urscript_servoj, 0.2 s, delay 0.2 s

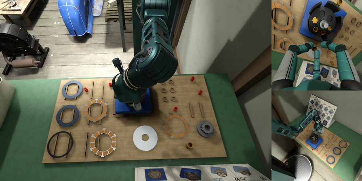R joints -6 18 89 -40 -107 -103, 469 -20 964, -8 3 -100, -10 99 4, 21, tips 0 -18 153, 19 11 152, -15 9 153. Torso joints 831. Base. Camera 679 30 1450, -46 -8 -89, -16 99 -1
servoj([-0.1057, 0.3207, 1.5526, -0.6927, -1.8645, -1.8055])
rq_move(218)
set_thumb([0.000, -0.018, 0.153])
set_index([0.019, 0.011, 0.152])
set_middle([-0.015, 0.009, 0.153])
set_torso([0.831])
set_base([0.000, 0.000, 0.0000])

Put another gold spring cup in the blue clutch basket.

servoj([-0.1504, 0.0731, 1.9654, -0.7278, -1.9662, -1.9516])
rq_move(225)
set_thumb([0.000, -0.015, 0.152])
set_middle([-0.012, 0.007, 0.152])
set_base([0.000, 0.000, -0.0001])
